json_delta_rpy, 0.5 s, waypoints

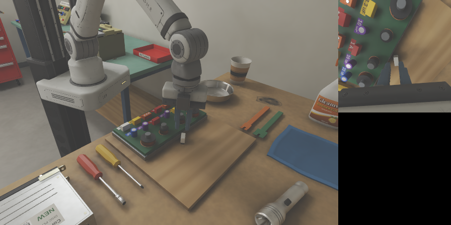R 599 -239 74, 0 0 -100, 98 22 0, 18. Camera 743 -713 443, -30 77 -55, 92 38 2

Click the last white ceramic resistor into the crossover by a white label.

{"arm": {"position": {"x": 7.3, "y": -8.8, "z": -12.4}, "rotation": {"roll": 0.0, "pitch": 0.0, "yaw": 2.5}}}
